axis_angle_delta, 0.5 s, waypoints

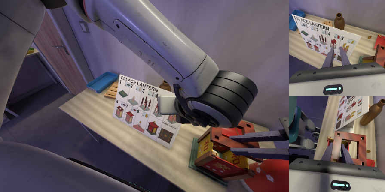R 352 -236 233, 9 53 -84, 99 -17 0, 33. L 407 5 275, 55 18 -82, 32 -95 0, 24. Base. Camera 147 25 584, 67 22 -71, 31 -95 0

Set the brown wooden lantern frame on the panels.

right position: -4.6 -0.1 -1.1; rotation: 0.93 0.37 -0.06 0.5; gripper: 2.3
left position: 0.0 0.0 0.0; rotation: 0.39 -0.92 0.04 0.1
